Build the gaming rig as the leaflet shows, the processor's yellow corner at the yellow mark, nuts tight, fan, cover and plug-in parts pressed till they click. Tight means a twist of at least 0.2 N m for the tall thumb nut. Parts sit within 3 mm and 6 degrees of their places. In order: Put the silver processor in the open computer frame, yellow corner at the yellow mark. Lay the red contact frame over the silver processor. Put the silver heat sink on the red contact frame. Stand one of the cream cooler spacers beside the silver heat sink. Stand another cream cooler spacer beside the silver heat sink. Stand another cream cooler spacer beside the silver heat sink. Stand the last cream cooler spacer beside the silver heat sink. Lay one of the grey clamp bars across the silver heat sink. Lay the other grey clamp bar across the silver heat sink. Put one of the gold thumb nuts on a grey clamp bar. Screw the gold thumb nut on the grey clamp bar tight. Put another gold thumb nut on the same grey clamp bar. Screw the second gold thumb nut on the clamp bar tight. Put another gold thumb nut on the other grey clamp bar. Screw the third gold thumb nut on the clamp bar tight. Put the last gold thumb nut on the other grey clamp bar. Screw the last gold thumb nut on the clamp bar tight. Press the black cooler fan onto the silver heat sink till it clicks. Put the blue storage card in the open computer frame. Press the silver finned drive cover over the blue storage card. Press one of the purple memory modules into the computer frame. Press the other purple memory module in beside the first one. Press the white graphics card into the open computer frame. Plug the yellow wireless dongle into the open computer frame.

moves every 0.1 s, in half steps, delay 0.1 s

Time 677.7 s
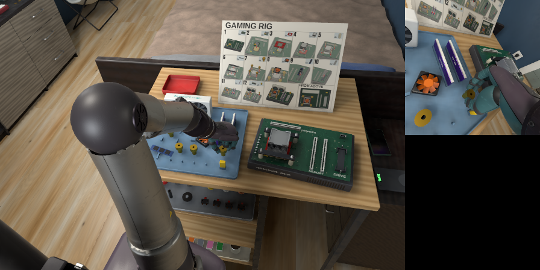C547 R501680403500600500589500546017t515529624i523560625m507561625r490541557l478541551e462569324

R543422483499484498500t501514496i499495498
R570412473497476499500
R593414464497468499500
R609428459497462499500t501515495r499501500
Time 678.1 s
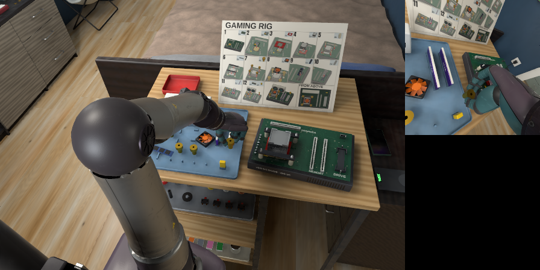C547 R508668400500600499584500554016t515529624i523560625m506561625r490542556l478541551e466568314

R612444457496460498500t501516495i499494498m500490496
R612458460496460498500
R607470461496462498500
R605476462498462497500
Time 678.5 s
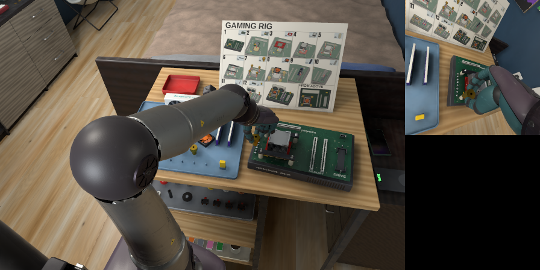C547 R526659393501600497570502572016t515529624i523560625m507561625r490543556l478541551e468567305

R604486463498462497500
R604494463498462497500
R592510467500466496500
R562530479
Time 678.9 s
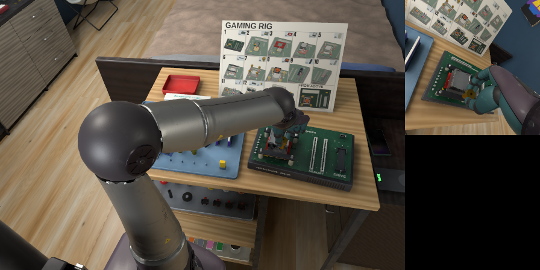C547 R544657387503600495553503585016t515529624i523560625m507561625r490543556l478541551e469567312

R530540488501488497500
R507532496
hold
hold
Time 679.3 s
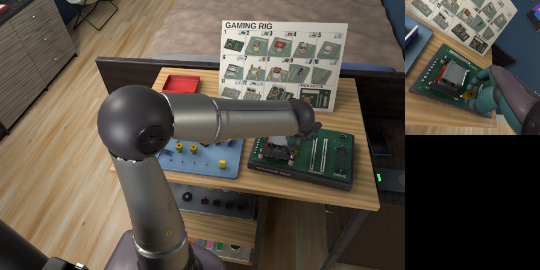C547 R550663385504600496547502588016t515529624i523560625m507561625r490543556l478541551e472568320

hold
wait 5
R498502501
R498506501
R497508499499500498500
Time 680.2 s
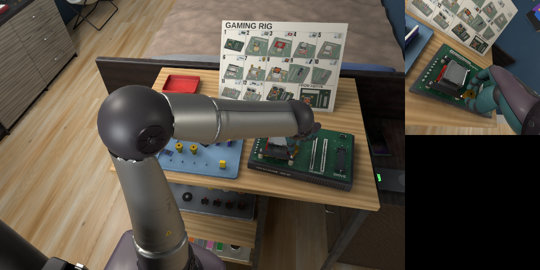C547 R550663385504600496547502588016t515529624i523560625m507561625r490543556l478541551e472568320

R499508498
R499506498
R499506498
R501510497i500495498m499489495
